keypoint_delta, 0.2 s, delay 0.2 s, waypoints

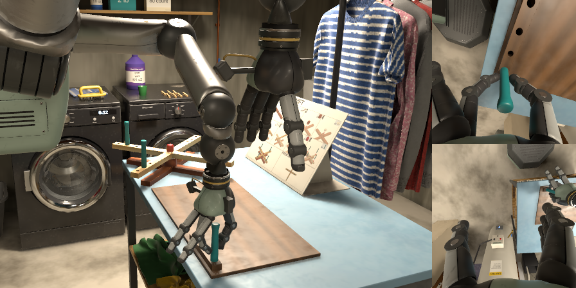R 92 201 666, 0 100 0, -37 0 93, 126, tips 0 -75 145, 23 74 147, 0 74 147, -23 74 147. L 8 516 915, -1 100 0, 80 0 60, 15, tips 0 18 145, 23 -103 129, 0 -15 147, -23 -103 129. Base. Camera 580, 1 29 96, 100 -2 0

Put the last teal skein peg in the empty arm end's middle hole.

R500500500500500499500500499 L499497499491500492515500510t500475487i500508506m500537476r500508507 B500500500
